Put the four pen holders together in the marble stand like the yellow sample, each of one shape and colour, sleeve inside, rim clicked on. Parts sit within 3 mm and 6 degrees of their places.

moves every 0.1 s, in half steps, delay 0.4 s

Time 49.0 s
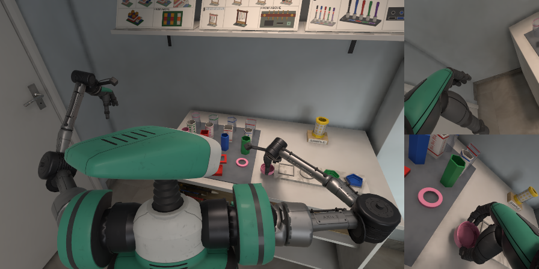C536 R567680431500600500532500595052t515512624i524579625m506579625r490541557l479540552e601634333 L389623475500600500501500400096t515512623i521394624m504394625r487393622l472396602e370629388

R604502499r500502499e498504487
R577508499e498504494
R549514498
R523510497500500497500
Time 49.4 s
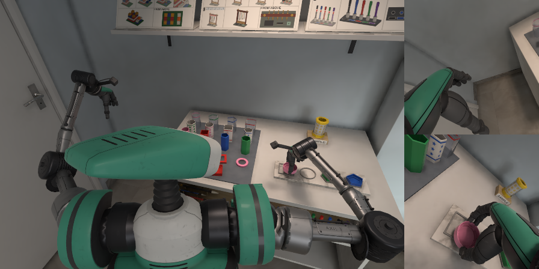C536 R591679430499600500532500595052t515512624i524579625m506579625r490542556l478541551e600637324 L389623475500600500501500400096t515512623i521394624m504394625r487393622l472396602e370629388

R507504500
hold
hold
hold
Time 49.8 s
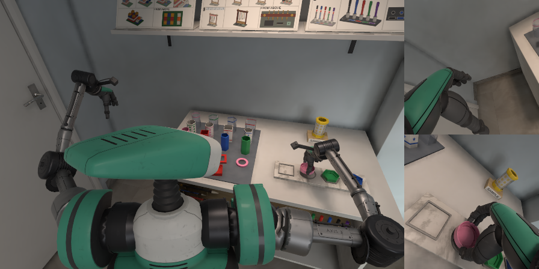C536 R608681429499600500532500595052t515512624i524579625m506579625r490543556l478541551e600638322 L389623475500600500501500400096t515512623i521394624m504394625r487393622l472396602e370628388

hold
R500504500
R502510499501500502500
R500514497
R500514497
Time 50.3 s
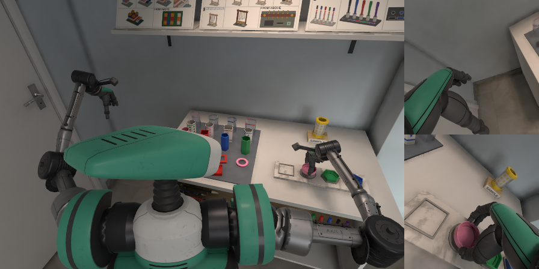C536 R609682429500600500532500595052t515512624i524579625m506579625r490543556l478541551e600638322 L389623475500600500501500400096t515512623i521394624m504394625r487393622l472396602e370628388

R500512500
R500510500
R500508500
R500506500
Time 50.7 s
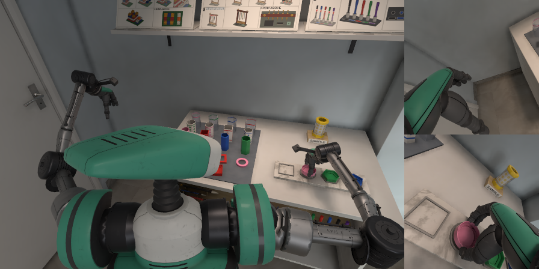C536 R609684429499600501532500595052t515512624i524579625m506579625r490543556l478541551e600638321 L389623475500600500501500400096t515512623i521394624m504394625r487393622l472396602e370628388

hold
hold
Rt501518498i499491499m500491498
Rt500506500i499497500m500497500
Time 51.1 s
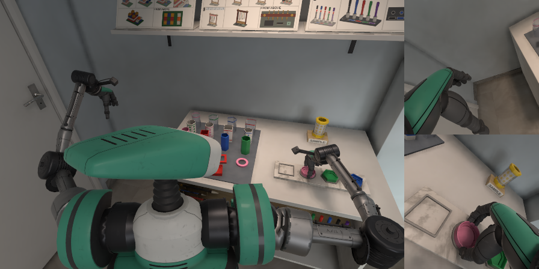C536 R609686429500600501532500595052t515512624i524579625m506579625r490543556l478541551e599638321 L389623475500600500501500400096t515512623i521394624m504394625r487393622l472396602e370628388

Rt500499500i500501500m500501500
Rt500499500i500501500m500501500
Rt500498500i500502500m500502500
Rt500498500i500502500m500502500
Rt500495500i500507500m500507500r500499501l500499501
Rt500496500r500499502l501498503
Rt500498500r500498506l501498505
Rr500499504
R499498498t500501500r500499507
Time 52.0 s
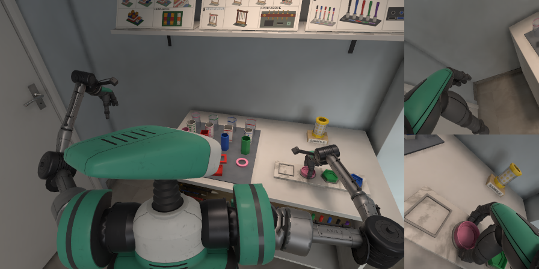C536 R609687429500600501532500595058t515508624i524581625m506582626r490543556l478541551e600638321 L389623475500600500501500400096t515512623i521394624m504394625r487393622l472396602e370628388

R494484499r500499505l500500502
R484470502
R455468504l500500502
R426474506500498500500r500500501
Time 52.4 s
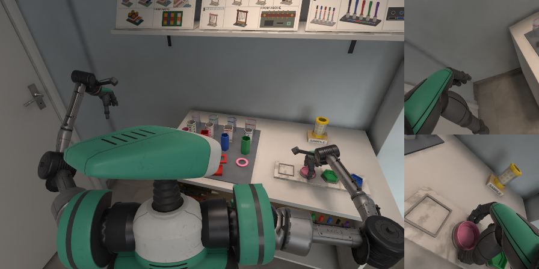C536 R609687429500600501532500595067t515505624i524587625m506588625r490541561l479539556e600638321 L389623475500600500501500400096t515512623i521394624m504394625r487393622l472396602e370628388

R406482508500496500500l501500502
R396490509t500498500i500502500m500502500e501498524
R393496508498496501500
R392496509498494501500
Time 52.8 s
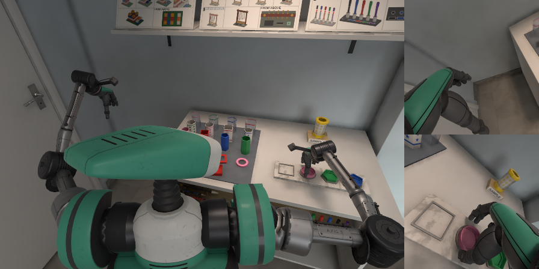C536 R603682430500600501532499595066t515506624i524587625m506588625r490540565l478539558e600637322 L389623475500600500501500400096t515512623i521394624m504394625r487393622l472396602e370628388

R392496509500492500500
R392496509500492500500
R392498509498494501500
R392498509498494501500
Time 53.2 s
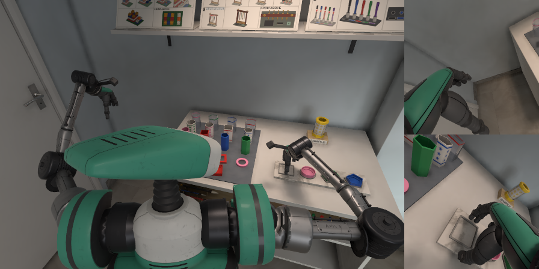C536 R582679432500600500529500596069t515505624i524589625m506589625r490540566l479539559e600636326 L389623475500600500501500400096t515512623i521394624m504394625r487393622l472396602e370629388

R392498509500494500500
R392496507500492500500
R390496508500492500500e478472584
R392496509500494500500e471468587
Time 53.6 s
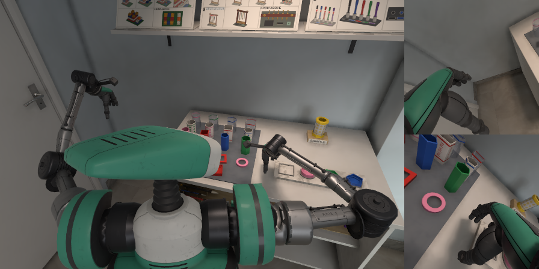C536 R559679435500600500525500597070t515504624i524589625m506589625r490540566l479539559e601632338 L389623475500600500501500400096t515512623i521394624m504394625r487393622l472396602e370628388

R394496510500494500500e459472591
R393498508498492501500e455478587
R398500507498492501500e447480583
R405502507501494502500e447482573
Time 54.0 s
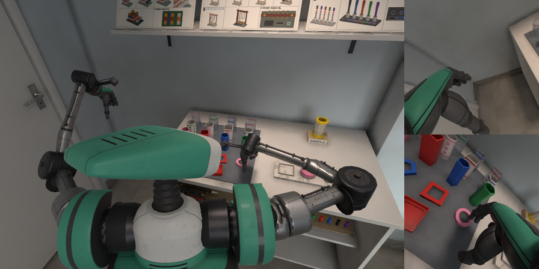C536 R536678437500600500520500598070t515504624i524589625m506589625r490540566l479539559e597628355 L389623475500600500501500400096t515512623i521394624m504394625r487393622l472396602e370628388

R431510505501496502500
R460516503
R482510503
R494504499
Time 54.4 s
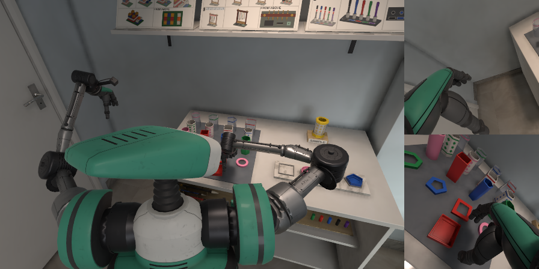C536 R514678440500600500515500599070t515504624i524589625m506589625r490540566l479539559e588622374 L389623475500600500501500400096t515512623i521394624m504394625r487393622l472396602e370629388

hold
hold
R502516499
R504532499
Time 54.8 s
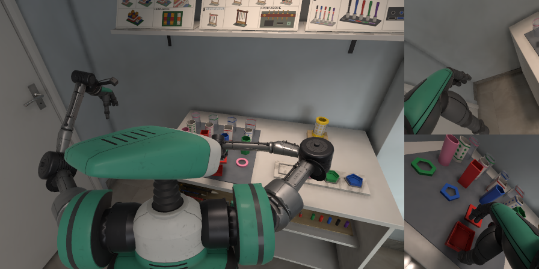C536 R507680441500600500513500599070t515504624i524589625m506589625r490540566l479539559e581622382 L389623475500600500501500400096t515512623i521394624m504394625r487393622l472396602e370629388

R504538499
R502532499
R499520498
hold
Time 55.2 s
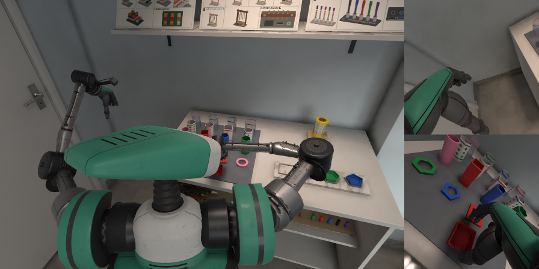C536 R507683441500600500513500599070t515504624i524589625m506589625r490540566l479539559e581622382 L389623475500600500501500400096t515512623i521394624m504394625r487393622l472396602e370629388

hold
Rt500504500i500497500m500497500
Rt500506500i500495500m500495500
Ri500495500m500495500
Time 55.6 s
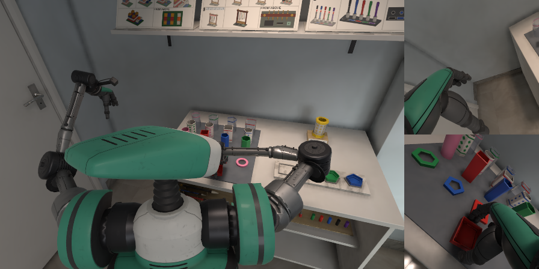C536 R507688441500600500513500599070t515504624i524589625m506589625r490540566l479539559e581625383 L389623475500600500501500400096t515512623i521394624m504394625r487393622l472396602e370629388

Rt500505500i500495500m500495500
Rt500505500i500495500m500495500
Ri500495500m500495500
Rt500501500i500499500m500499500
Rt501509500i499497500m500497499r500500499l500500499
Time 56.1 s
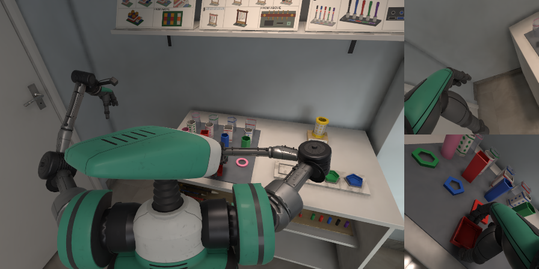C536 R507688441500600500513500599060t515510624i524584625m506585625r490540566l479539559e581625383 L389623475500600500501500400096t515512623i521394624m504394625r487393622l472396602e370629388

Rt501518498i499493499m500493498r500500497l500500498
Rt501523497i499490499m500490498l501500497
R500496500i499489499r500500497
R506484501t501522497i499488499m500488498r500500497l501501497
R517470500r500500497e511484484
R544466499500502500500r500500497l500500498
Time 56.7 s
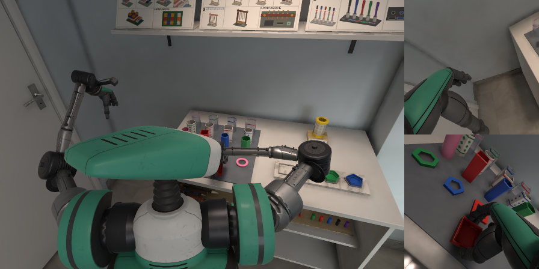C536 R507688441500600500513500599054t515512624i524582625m506582625r490540564l479539558e581625383 L389623475500600500501500400096t515512623i521394624m504394625r487393622l472396602e370629388

R573472497t502523496r500500497l500500498
R595482496500504500500
R605488496500504500500r500501497l500501498
R609492498499506498500
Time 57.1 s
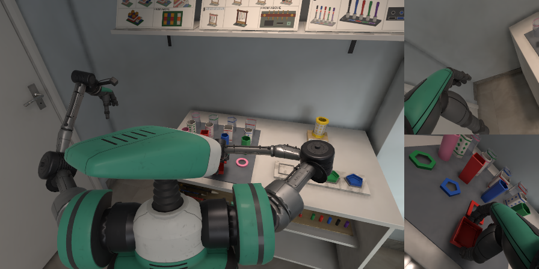C536 R509684441500600500513500599053t515512624i524581625m507581625r490540561l479540555e583624381 L389623475500600500501500400096t515512623i521394624m504394625r487393622l472396602e370629388

R609494498499508498500
R609494498500508500500
R609494498502508499500r499501499l500501499
R609494498502510499500
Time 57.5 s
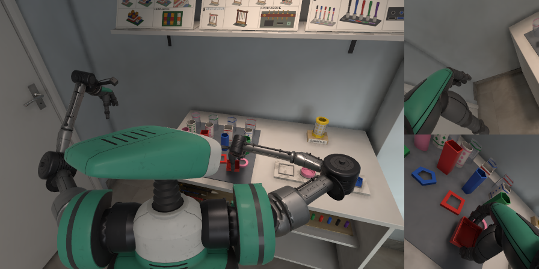C536 R529681439500600500516500599053t515513624i524581625m507581625r490541558l479540552e593626366 L389623475500600500501500400096t515512623i521394624m504394625r487393622l472396602e370629388

R608496496500510500500
R608496496499508498500m499489498r500502499
R608496496500508497500
R603498497502510499500e500514457
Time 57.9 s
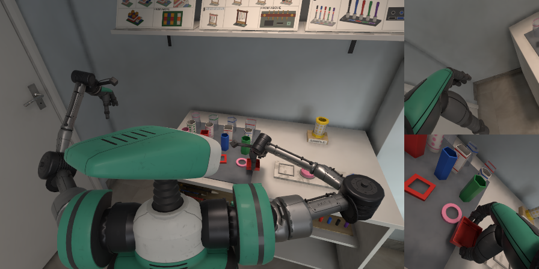C536 R552680438500600500522500598053t515513624i524581625m507581625r490541557l479541551e599630349 L389623475500600500501500400096t515512623i521394624m504394625r487393622l472396602e370629388

R594502499500510500500e499514466
R567508499500506500500e499510478
R542512499e496506488
R519510498
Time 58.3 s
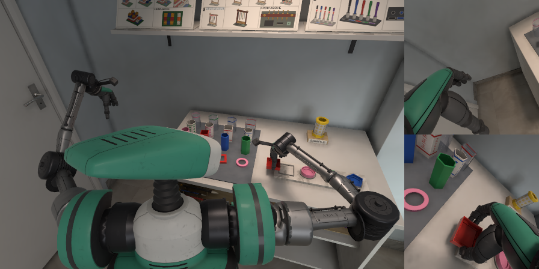C536 R575679437500600500528500596053t515513624i524581625m506581625r490543556l478541551e601632336 L389623475500600500501500400096t515512623i521394624m504394625r487393622l472396602e370629388

hold
hold
hold
hold
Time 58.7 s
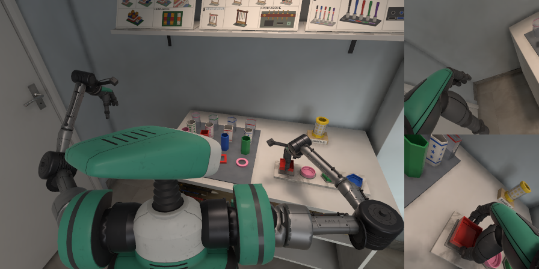C536 R587681437500600500532500595053t515513624i524581625m506581625r490543556l478541551e601635331 L389623475500600500501500400096t515512623i521394624m504394625r487393622l472396602e370629389

hold
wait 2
R499498498
hold
hold
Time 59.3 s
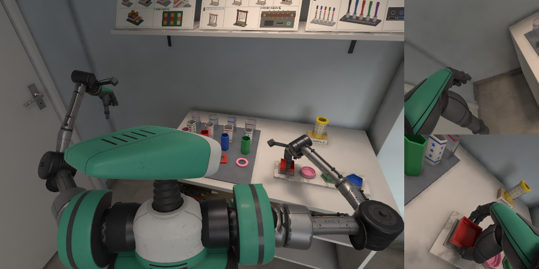C536 R588682437500600500532500595053t515513624i524581625m506581625r490543556l478541551e601635331 L389623475500600500501500400096t515512623i521394624m504394625r487393622l472396602e370629388

hold
R503506500498500501500
R504514499
R503518498
R502516499
R500514500
R499512498t500523497
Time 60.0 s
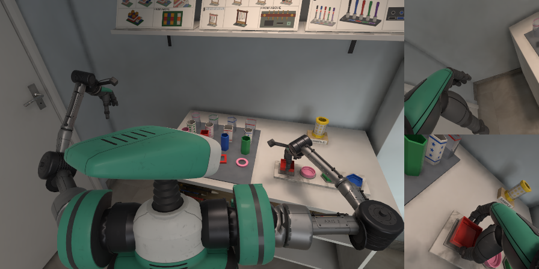C536 R588682437500600500532500595053t515513624i524581625m506581625r490543556l478541551e601635331 L389623475500600500501500400096t515512623i521394624m504394625r487393622l472396602e370629388

R499508498
R502508499
R502506499
hold
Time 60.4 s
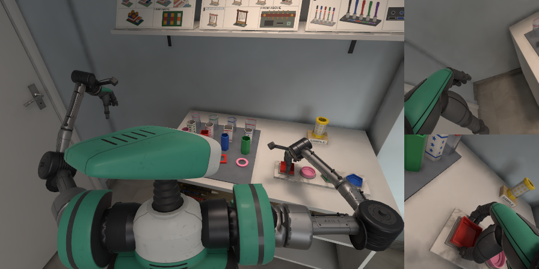C536 R588686436500600499532501595053t515513624i524581625m506581625r490543556l478541551e601635331 L389623475500600500501500400096t515512623i521394624m504394625r487393622l472396602e370629388

hold
R500502500
R500498500
R500500500
R497502500
R497504500
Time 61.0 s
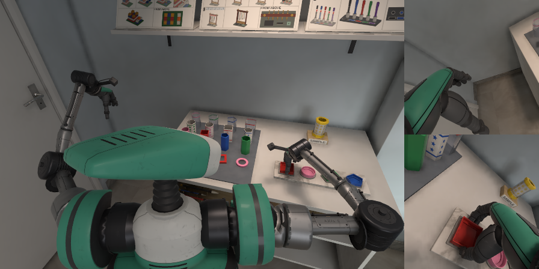C536 R588686436500600500532500595053t515513625i524581625m506581625r490543556l478541551e601635331 L389623475500600500501500400096t515512623i521394624m504394625r487393622l472396602e370629388

R500506500
hold
hold
hold
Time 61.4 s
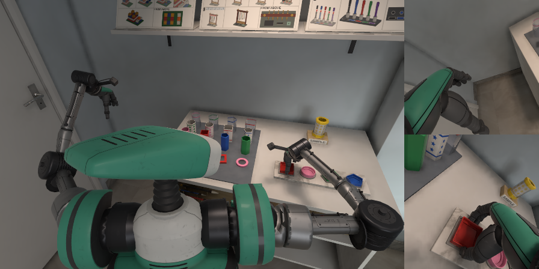C536 R588686436500600499532501595053t514513625i524581625m506581625r490543556l478541551e601635331 L389623475500600500501500400096t515512623i521394624m504394625r487393622l472396602e370629388

Rt501512499i500494500m500494499
Rt500501500i500500501m500499500
Rt500499500i500501500m500501500
Rt500499500i500502500m500502500
Rt500499500i500502499m500503500
Rt500498500i500503500m500504501
Rt500493500i500506500m500509501r500498504l500500502
Rt501494500i500505500m500510501r500499503l500499503
Rt501497500m501510501r500498507l501498506
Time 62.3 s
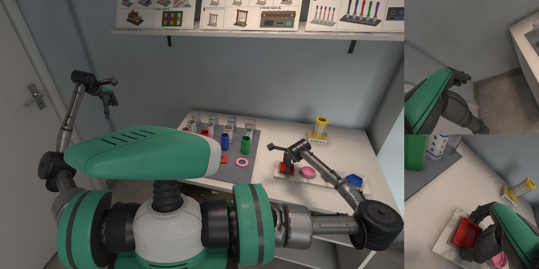C536 R588687437500600500532500595057t514510625i524582626m506582625r490543556l478541551e601635331 L389623475500600500501500400096t515512623i521394624m504394625r487393622l472396602e370629388

R500500500m501501500r500500504
R497488500m500498500r500500504l500500503
R494468499m500497500r500500502l500500502
R480448503r500500502l500500502
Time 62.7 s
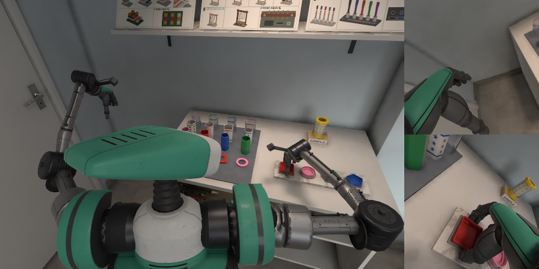C536 R588687436500600500532500595068t514505625i524588626m506589626r490542558l478541553e601635331 L389623475500600500501500400096t515512623i521394624m504394625r487393622l472396602e370629388

R456436505500502500500l501499502
R430440510500504500500t500504500i500495500m500495500r500499502
R410452513500506500500t500510500i500489500m500489500
R398460515500508500500t500510500
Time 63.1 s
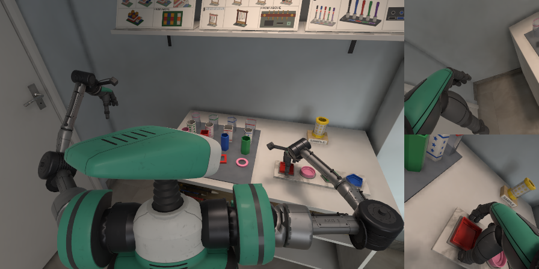C536 R587685437500600499532501595070t515505625i524589625m506590626r490542563l478540557e601635331 L389623475500600500501500400096t515512623i521394624m504394625r487393622l472396602e370629388

R394464515500508500500t500504500i500498500m500498499
R392466514500510500500t500499500i500499500m500498500
R392468514498510501500m500499500e475462589
R395468514498512501500t501507499i499494499m500494499r500500499l500500499e466454588
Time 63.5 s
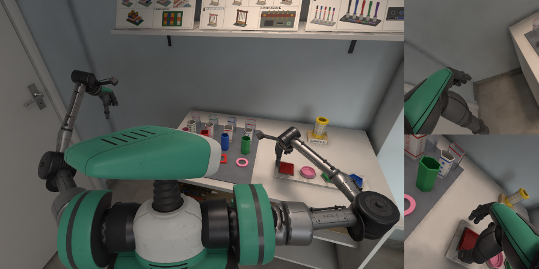C536 R574673439500600500534500594061t515508625i524584625m506585626r490541566l479539559e601632338 L389623475500600500501500400096t515512623i521394624m504394625r487393622l472396602e370629388

R402470514500512500500t500501500i500498500m500498500r500500501l500500501e460454586
R417484510500510500500t500503500i500498500m500498500r500500501
R445498507i500501500m500501500r500500501l500500501
R471504505i500501500m500501500
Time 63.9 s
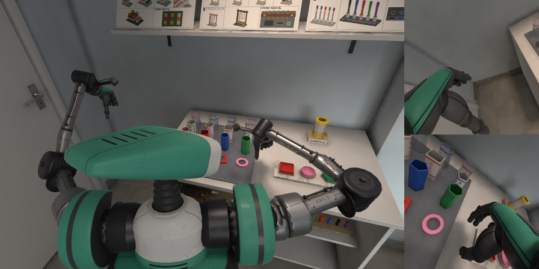C536 R552666442500600500541500591053t515512625i524580625m506580626r490540566l479539559e597626355 L389623475500600500501500400096t515512623i521394624m504394625r487393622l472396602e370629388

hold
hold
hold
R500500500
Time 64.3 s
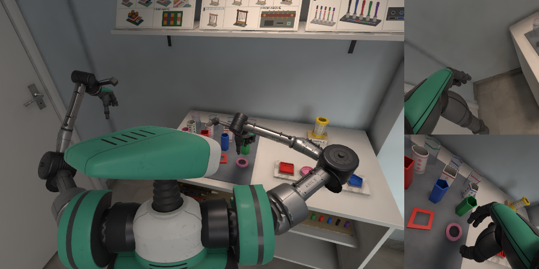C536 R535662445500600500547500588046t515515625i524577625m506577625r490540566l479539560e590619370 L389623475500600500501500400096t515512623i521394624m504394625r487393622l472396602e370629388

hold
hold
R500500500
hold
hold
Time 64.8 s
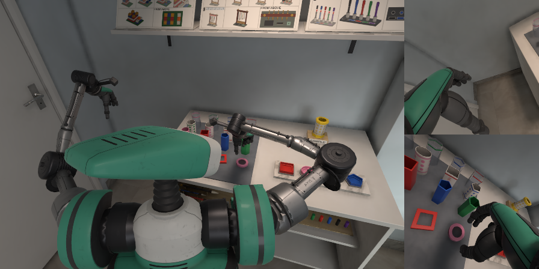C536 R533662445500600500547500588047t515516625i524578625m506578625r490540566l479539560e589619371 L389623475500600500501500400096t515512623i521394624m504394625r487393622l472396602e370629388

B502501500
B506502500
B512504500
B519506500
B526509500
B530510500
B533511500
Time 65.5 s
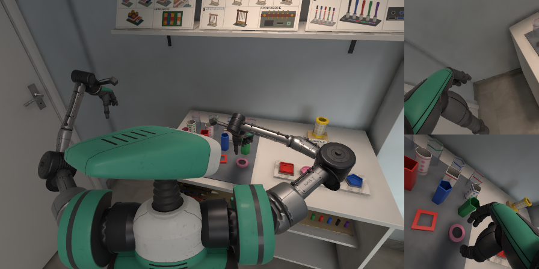C536 R533662446500600500547500588047t515516625i524578625m506578625r490540566l479539560e589619372 L389623475500600500501500400096t515512623i521394624m504394625r487393622l472396602e369629389

B534511500
B535512500
B533512501
B531511501
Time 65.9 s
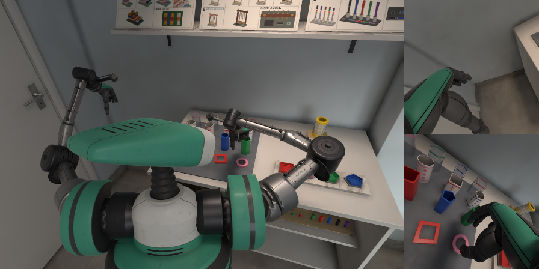C536 R530663456500600500547500588047t515516625i524578625m506578625r490540566l479539560e585619381 L385623486500600500501500400096t515512623i521394624m504394625r487393622l472396602e366629399

B527509500
B522507500
B516505500
B510503500
